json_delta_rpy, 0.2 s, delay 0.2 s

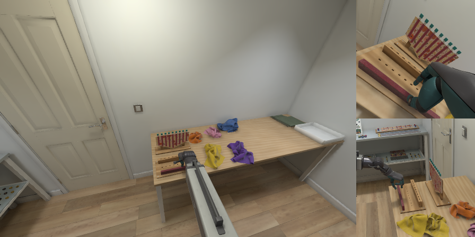R 645 -21 902, 1 0 -100, 100 1 1, 12, tips 15 26 122, 15 69 123, 6 36 87, -8 31 78, -18 32 70. Base. Camera 41 150 1694, 83 -20 -51, -23 -97 0

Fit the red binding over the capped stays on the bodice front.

{"arm": {"position": {"x": 1.1, "y": 0.0, "z": -24.5}}}
